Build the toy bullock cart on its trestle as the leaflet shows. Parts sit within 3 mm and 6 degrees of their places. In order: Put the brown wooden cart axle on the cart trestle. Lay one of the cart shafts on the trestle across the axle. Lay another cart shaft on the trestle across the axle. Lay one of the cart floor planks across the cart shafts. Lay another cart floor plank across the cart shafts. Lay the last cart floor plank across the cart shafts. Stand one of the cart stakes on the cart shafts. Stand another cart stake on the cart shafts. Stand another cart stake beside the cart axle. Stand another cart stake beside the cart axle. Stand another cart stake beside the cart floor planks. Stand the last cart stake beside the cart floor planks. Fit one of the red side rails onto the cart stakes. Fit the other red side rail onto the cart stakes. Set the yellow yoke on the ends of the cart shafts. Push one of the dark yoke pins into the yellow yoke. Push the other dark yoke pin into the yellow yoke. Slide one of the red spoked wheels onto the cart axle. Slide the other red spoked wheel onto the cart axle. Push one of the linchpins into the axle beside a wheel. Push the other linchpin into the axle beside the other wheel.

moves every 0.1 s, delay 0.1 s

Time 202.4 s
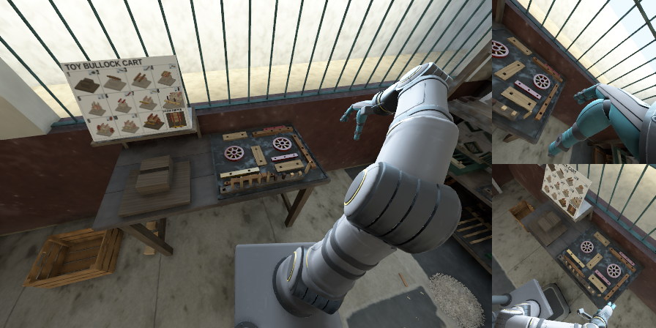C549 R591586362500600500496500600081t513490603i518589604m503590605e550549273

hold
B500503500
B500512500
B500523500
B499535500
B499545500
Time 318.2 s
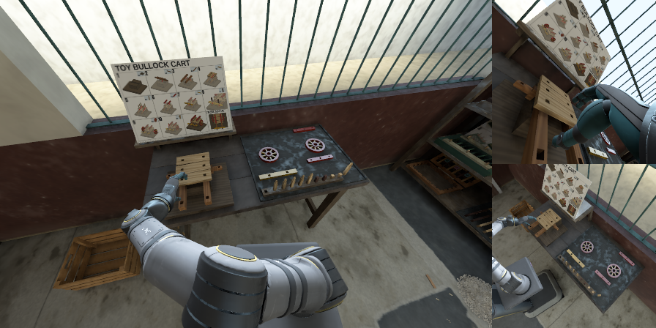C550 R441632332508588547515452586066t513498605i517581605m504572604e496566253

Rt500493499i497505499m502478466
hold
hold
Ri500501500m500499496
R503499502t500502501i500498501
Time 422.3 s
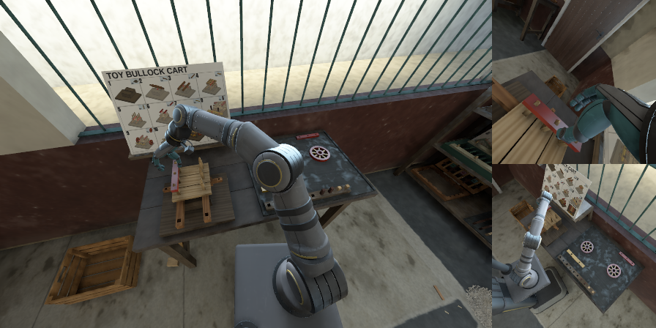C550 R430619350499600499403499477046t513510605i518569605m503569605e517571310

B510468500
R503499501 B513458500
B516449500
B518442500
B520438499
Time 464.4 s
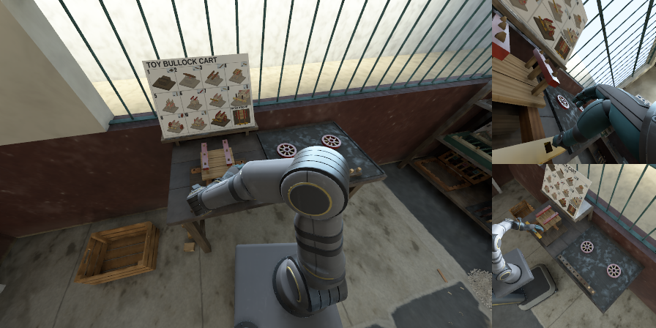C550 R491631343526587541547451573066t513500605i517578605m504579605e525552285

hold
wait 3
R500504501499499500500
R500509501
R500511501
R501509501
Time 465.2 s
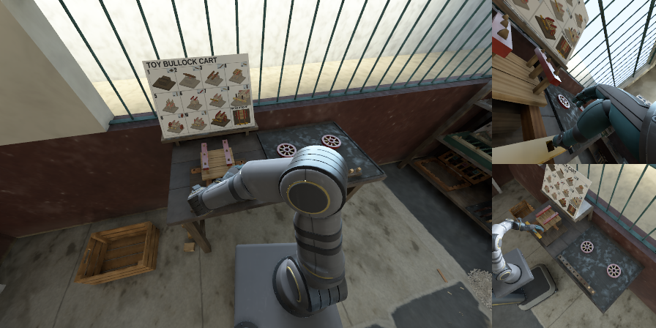C550 R490633343526588540547452574066t513500605i517578605m504579605e525553286

R503505501
R504502502
Rt500499500
Rt500498500
hold
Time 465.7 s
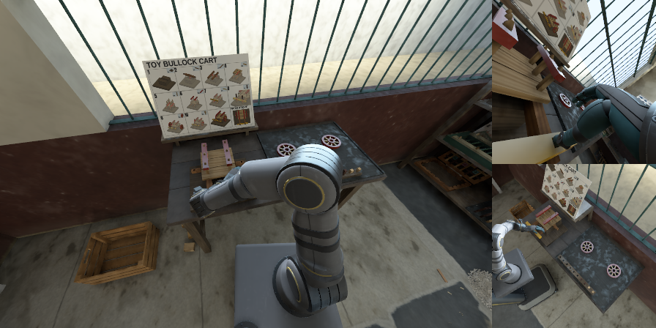C550 R491635344526588540547452574066t513500605i517578605m504579605e524553288

hold
R501494500t500499499
R501489500
R501486500
R501488501
R501492501
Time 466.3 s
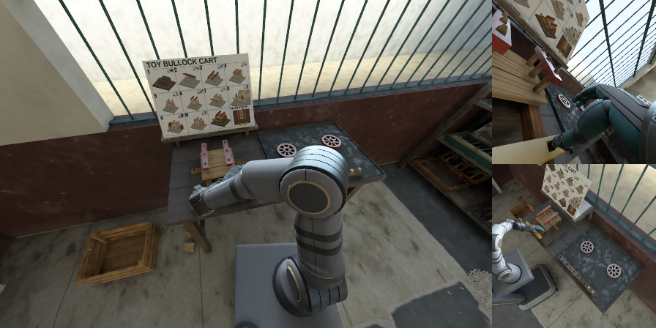C550 R491633344526588540547452574067t513499604i517578605m504579605e525552285

Rt500501501
hold
hold
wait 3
R500498499
R499498498500501500500
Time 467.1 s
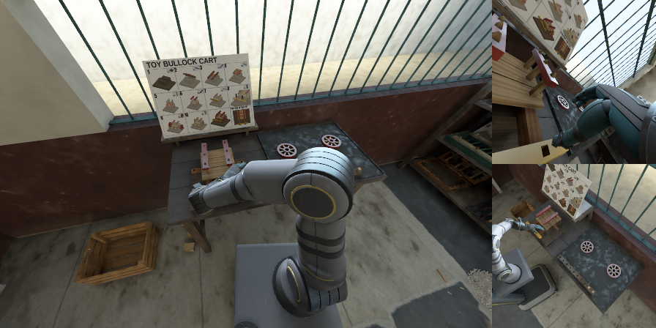C550 R491630344526588540547452574066t513500605i517578605m504579605e526551284

R499501498
R499505500
R500505501
hold
R501500500
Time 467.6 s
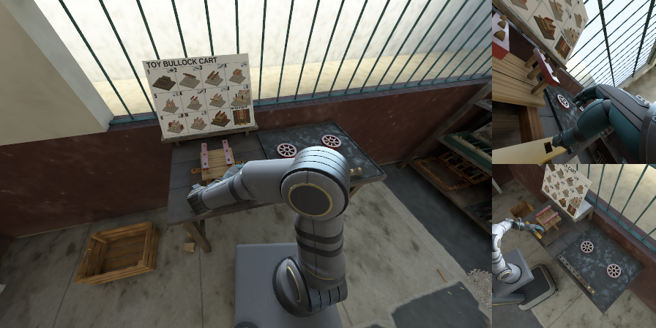C550 R491631343526588540547452574066t513500605i517578605m504579605e525552285

hold
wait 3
R501505501
R502509501
R502511501
R502509501
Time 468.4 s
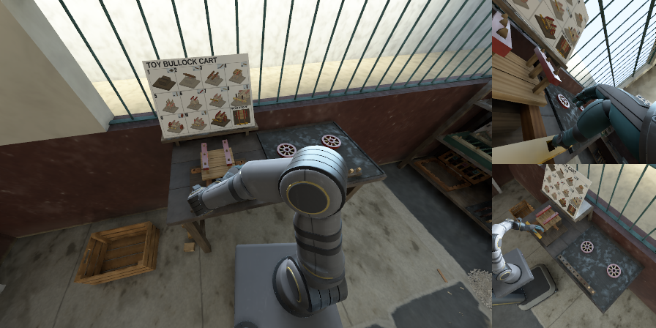C550 R491632343526588540547452574066t513500605i517578605m504579605e525553286

R502505501
R503502502
Rt500499499
hold
Rt499499499
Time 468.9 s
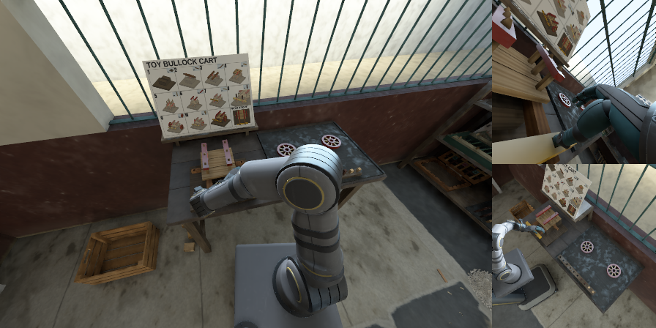C550 R491635344526588540547452574066t513500605i517578605m504579605e524553288

hold
R501494500
R501489500
R500486500
R500487501t500500501
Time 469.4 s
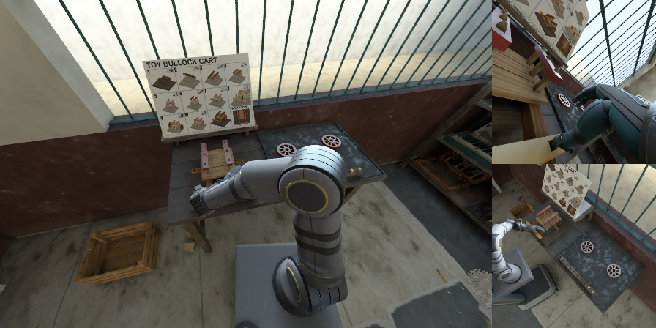C550 R492633344526588540547452574067t512499604i517578605m504579605e525553286

hold
R501496501
hold
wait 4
R500498499
R500498498
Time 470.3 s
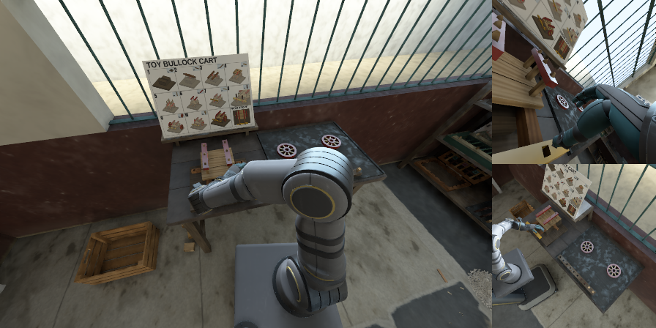C550 R491630344526588540547452574067t512499605i517578605m504579605e526551284

R500501498
R501505499500499501500
R501505500
hold
hold
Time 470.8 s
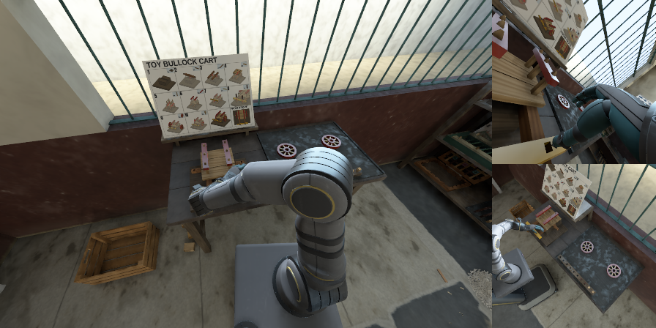C550 R491631343525588541547452574067t512499605i517578605m504579605e526551284

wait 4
R501505501500501499500
R501509501
R501511501
R501509501
R501505502
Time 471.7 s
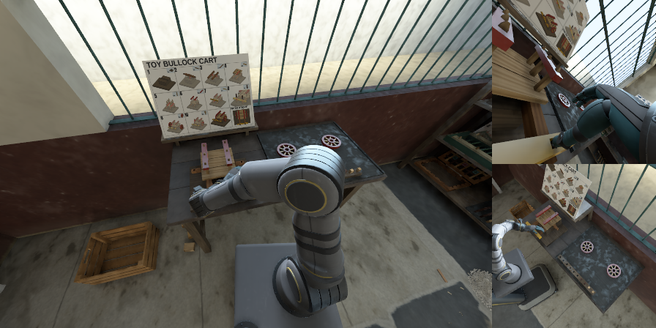C550 R491634343526588540547452574067t512499605i517578605m504579605e524553286

R501502503
hold
Rt501500499
Rt501500499
hold
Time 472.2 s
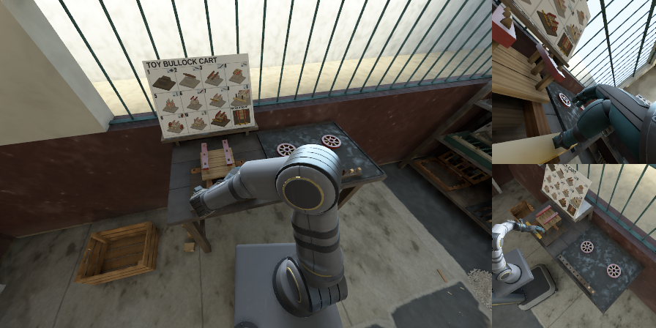C550 R491635344526588540547452574067t512500605i517578605m504579605e524553288

R501494500
R501489500t501499500
R501486500
R501487501
R501492501
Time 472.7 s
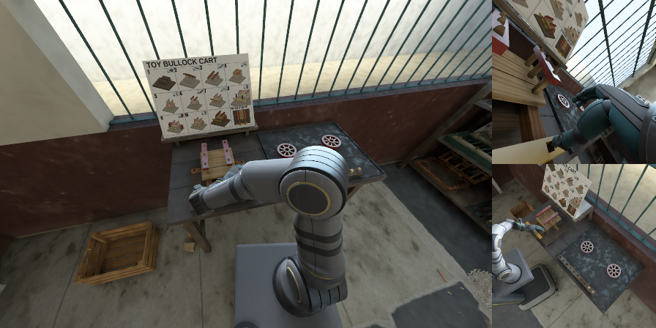C550 R491632344526588540547452574067t513499604i517578605m504579605e525552285

Rt499500500
hold
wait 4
R492496498
R482493495
R468494492e487510517
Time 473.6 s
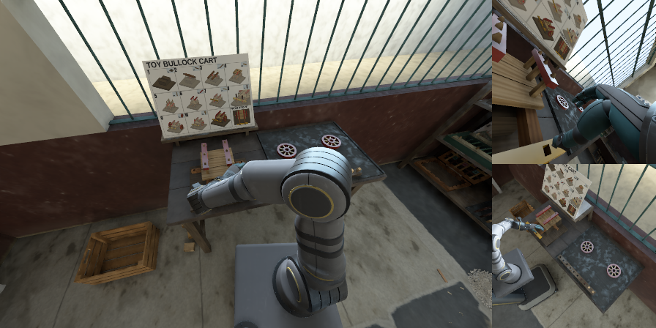C550 R490630343526588540547452574067t512499604i517578605m504579605e525551284

R460498490
R457502490
R460503490
R468505492
R478507495
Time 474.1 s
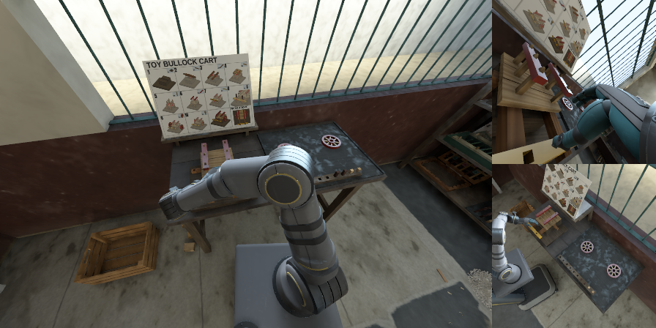C550 R472629339527588540547452574067t512499604i517578605m504579605e517558292

R489507497
hold
hold
hold
R501499501
hold
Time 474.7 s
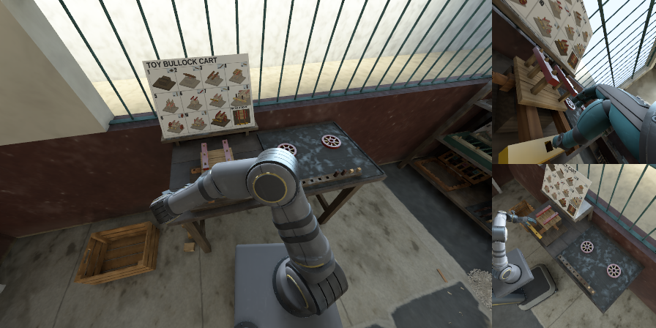C550 R468631338526588540547452574067t512499604i517578605m504579605e512561294

hold
R502504502
R502508503500499501500
R502510503
R501508502
R500505501
